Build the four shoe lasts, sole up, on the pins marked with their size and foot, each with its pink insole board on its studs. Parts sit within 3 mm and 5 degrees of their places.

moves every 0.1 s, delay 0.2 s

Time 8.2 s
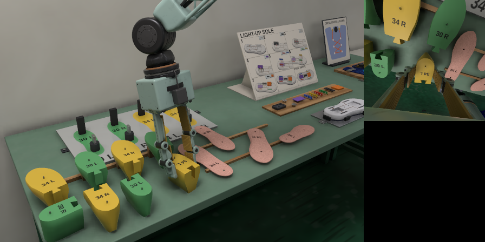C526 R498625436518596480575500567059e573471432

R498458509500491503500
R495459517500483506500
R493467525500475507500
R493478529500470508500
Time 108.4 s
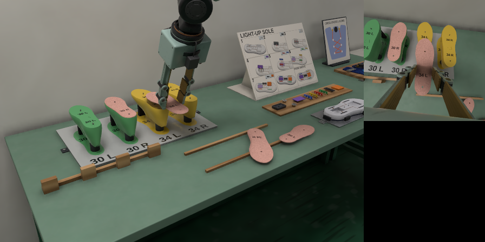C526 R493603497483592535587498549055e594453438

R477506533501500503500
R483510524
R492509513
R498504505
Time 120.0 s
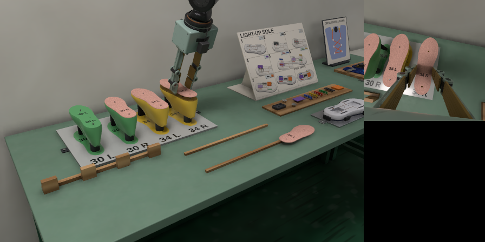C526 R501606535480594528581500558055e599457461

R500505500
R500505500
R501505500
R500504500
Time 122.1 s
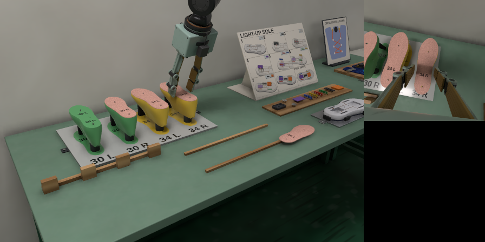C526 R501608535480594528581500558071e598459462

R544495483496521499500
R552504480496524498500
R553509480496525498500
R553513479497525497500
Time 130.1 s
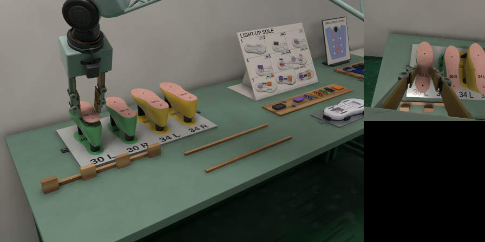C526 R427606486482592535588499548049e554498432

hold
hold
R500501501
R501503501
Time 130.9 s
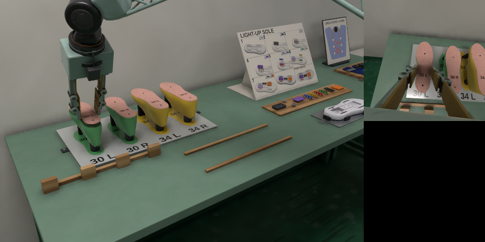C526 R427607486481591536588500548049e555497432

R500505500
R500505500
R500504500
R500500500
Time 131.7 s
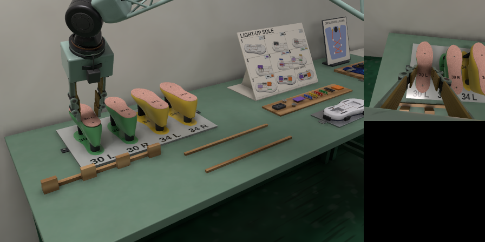C526 R427608486481591536588500548049e554497432

hold
R500500500500500500515
hold
hold
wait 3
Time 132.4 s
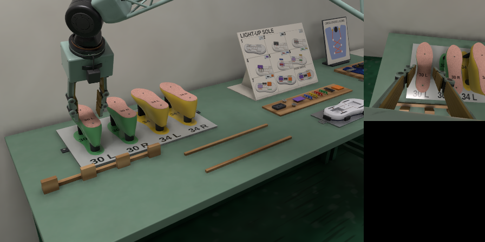C526 R427608486481591536588500548062e554497432

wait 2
R501486500500500500504
R501471500500500500516
R505459499
R509459498499500500535
R516459496
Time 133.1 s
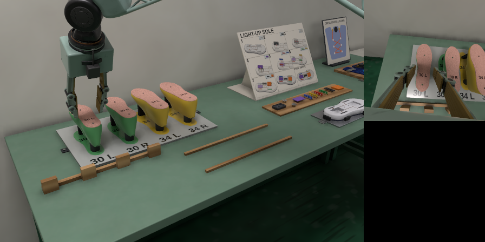C526 R427603486481591536588500548066e555495432

R522459495500501500535
R526461493
R527463493500500499530
R523469493
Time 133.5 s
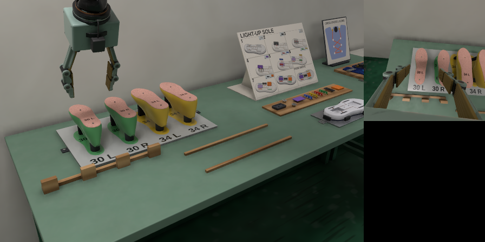C526 R433585484480591535588501548110e563483430

R518476495
R510488497
hold
hold
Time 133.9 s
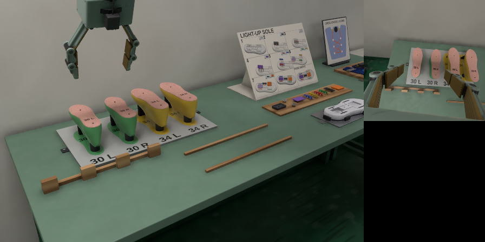C526 R443572481479591536587501549140e574469428

hold
hold
hold
hold
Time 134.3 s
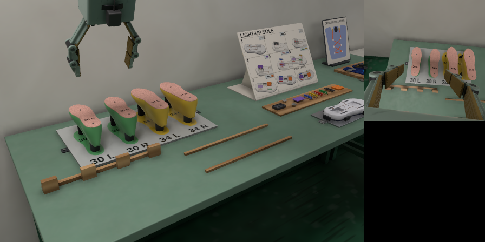C526 R444571481480591535588500548140e574469428

hold
hold
hold
hold
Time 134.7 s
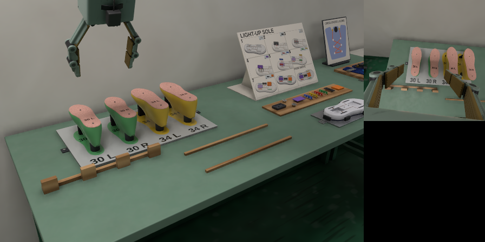C526 R444571481480591535588500548140e574469428

hold
hold
hold
hold
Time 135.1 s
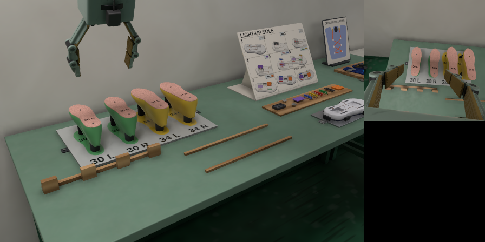C526 R444571481480591535588500548140e574469428

done
